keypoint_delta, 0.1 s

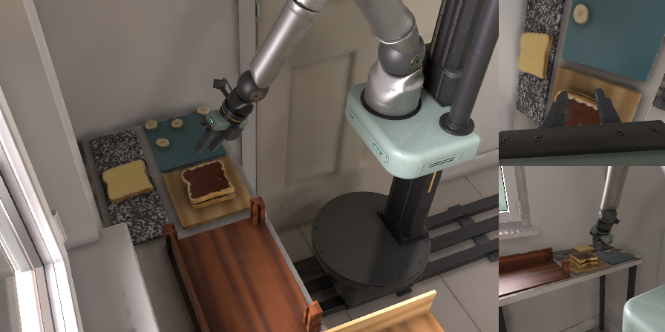R -119 1028 1062, -54 84 -6, 65 47 60, 39. Base. Camera 1118, -1 72 70, 100 1 0

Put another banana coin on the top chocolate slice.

R457499521513514510504497527
